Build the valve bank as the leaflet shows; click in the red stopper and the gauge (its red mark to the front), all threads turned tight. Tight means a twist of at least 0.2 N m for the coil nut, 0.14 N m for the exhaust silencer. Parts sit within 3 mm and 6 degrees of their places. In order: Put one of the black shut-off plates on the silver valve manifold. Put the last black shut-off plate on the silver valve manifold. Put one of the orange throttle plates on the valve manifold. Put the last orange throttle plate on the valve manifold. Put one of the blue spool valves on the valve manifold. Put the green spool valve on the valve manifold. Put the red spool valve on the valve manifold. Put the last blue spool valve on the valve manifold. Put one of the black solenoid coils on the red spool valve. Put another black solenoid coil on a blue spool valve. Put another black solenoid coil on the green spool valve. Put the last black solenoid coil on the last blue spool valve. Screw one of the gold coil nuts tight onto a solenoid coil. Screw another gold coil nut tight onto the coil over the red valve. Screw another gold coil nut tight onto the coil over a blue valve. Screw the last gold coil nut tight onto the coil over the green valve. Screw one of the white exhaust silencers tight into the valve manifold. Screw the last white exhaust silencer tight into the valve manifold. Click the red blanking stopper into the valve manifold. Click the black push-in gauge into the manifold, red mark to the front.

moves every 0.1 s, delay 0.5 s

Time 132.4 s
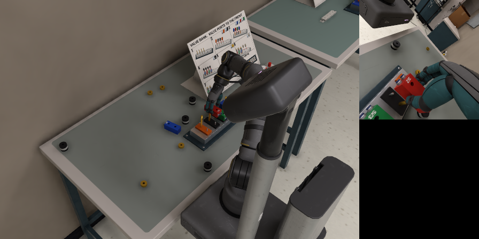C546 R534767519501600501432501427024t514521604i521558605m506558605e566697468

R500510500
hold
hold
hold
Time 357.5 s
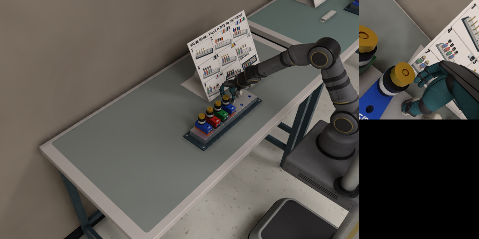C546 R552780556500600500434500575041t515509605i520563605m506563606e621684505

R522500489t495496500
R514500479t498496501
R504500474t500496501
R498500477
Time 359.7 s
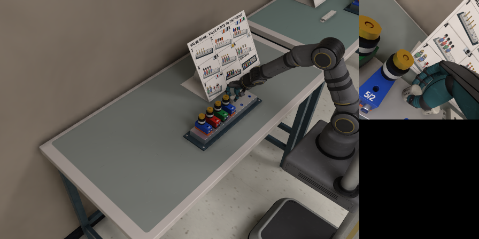C546 R559780553500600500436500577018t513524604i520555605m505556605e623680498

R501499501500525500500t505527488i498488496m500485493
R501499501500524500500e490505493
R501499501500524500500i498489497
R501499501500524500500i498490497m498484493
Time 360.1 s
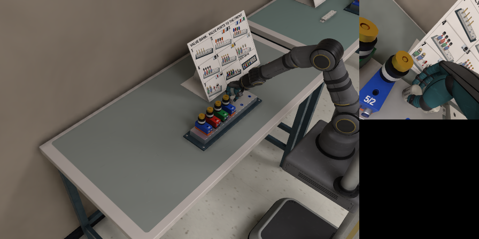C546 R559780553500600500445500584018t512524604i520554605m505556605e620681495

R502499501500525500500
R502499501500524500500t509527489
R503499501500520499500
R503499500500514499500
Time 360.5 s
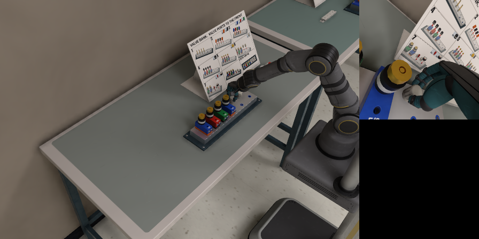C546 R558780553500600500470500595018t510525604i520553604m507556605e616683492

R503499500500511499500t511527489
R503499500500509500500
R501499500500498500500
hold
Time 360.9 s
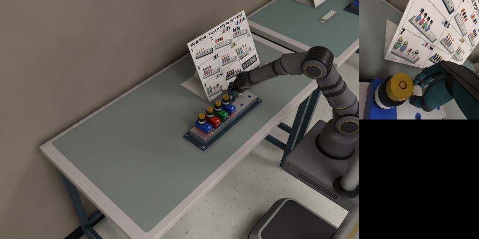C546 R558780553500600500497500600017t508525604i521553605m506556605e612685491

Rt512527488
hold
hold
Rt506515496i499495499m499491497
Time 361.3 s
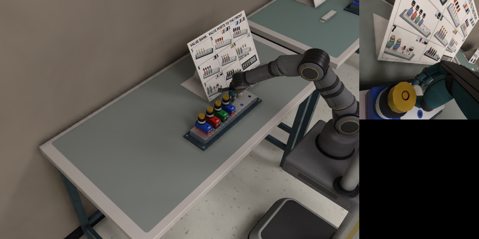C546 R558780553500600500509500600017t509525604i521553605m506557605e611686491

R501498501t499500500i500499500m500499500
Rt500499500i500501500m500501500
Rt500499500i500502500m500501500
Rt501499500i500502500m500502500
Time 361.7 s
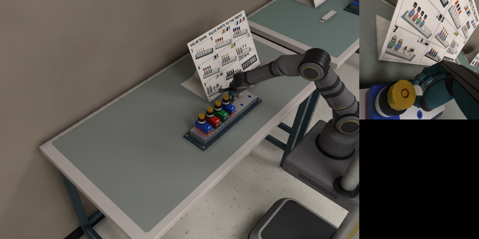C546 R558780553500600500503500600018t510525604i521553605m506557605e611686491

R501499500t501498500i500503500m500503500
Rt502495500i499505500m500504500
Rt503496500i499505500m500502499
Ri499503500m500500499
R501494501
R501485501
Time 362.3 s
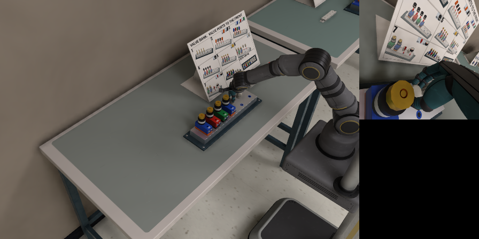C546 R558780553500600500504500600024t509522604i521556605m506560606e612686491

R504477506t501500500
R508473515
R517475530500501500500
R527480546500502500500
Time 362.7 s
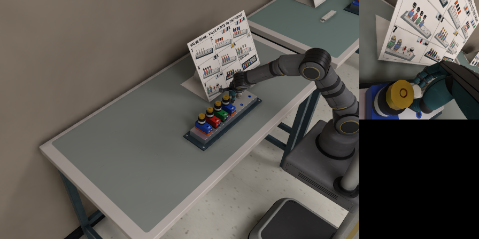C546 R558779553500600500504500600030t512518604i520561605m506561605e612686491

R537487558500503500500
R544493564500503500500
R548497566500503500500
R551500566500503500500
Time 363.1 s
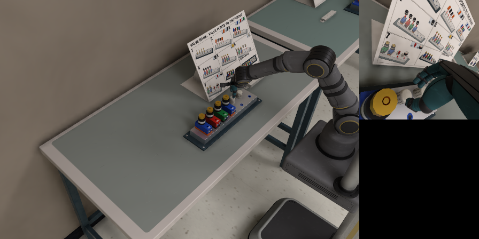C546 R560772557500600500504500600030t513518604i520561605m506561605e616683492

R552502565
R553503564500502500500
R553504563500502501500
R553505563
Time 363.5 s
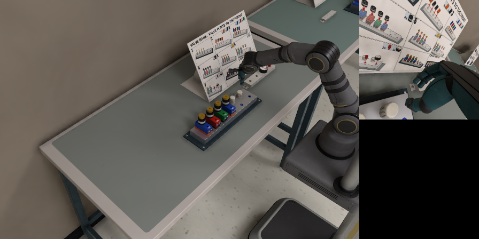C546 R573768576500600500507500600030t513518604i520561605m506561605e619683499

R552508564
R550510565501501500500
R546514561
R540519555
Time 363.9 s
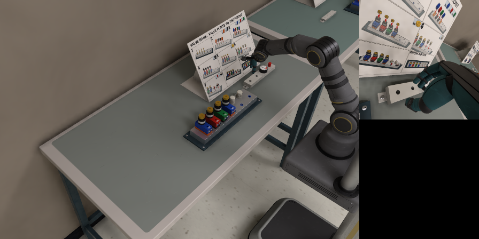C546 R590769598500600499509501600030t513518604i520561605m506561605e623686510

R530522542
R518522528
R509517515
R503510506
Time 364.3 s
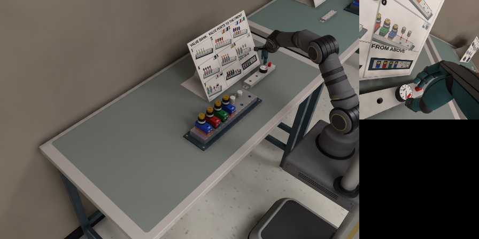C546 R607772619500600499511501599030t513518604i520561605m506561605e630694524

hold
hold
hold
hold
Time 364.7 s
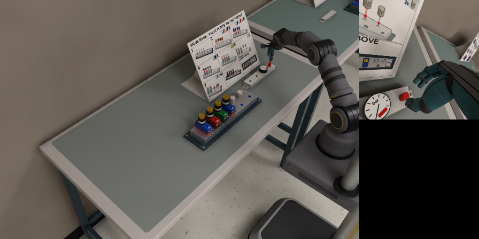C546 R615779630500600499511501599030t513518604i520561605m506561605e633704533

hold
hold
R499500499
hold
hold
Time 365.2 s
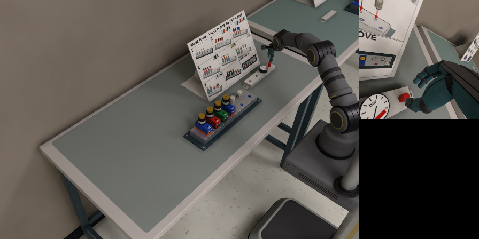C546 R615780631500600500511500599030t513518604i520561605m506561605e633705534

R499499500
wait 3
R501508498t500502500i500499500m500498500
R503516497t500505500i500498500
R503522497t500501500
R502521498t500506499i500497499m500497499
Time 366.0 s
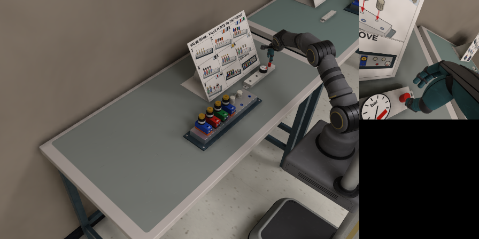C546 R615780631500600500511500599030t513518604i520561605m506561605e633705534

R501515499t500499500i500500501m500500501
Ri500501500
Rm500501501
hold
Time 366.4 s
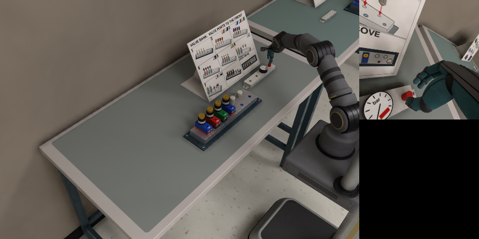C546 R615784630500600500511500599026t513521604i520559605m506559605e633706534

hold
Rt500502500i500498500m500496499
R500499500500501500500t500504500i500496500m500494499
hold
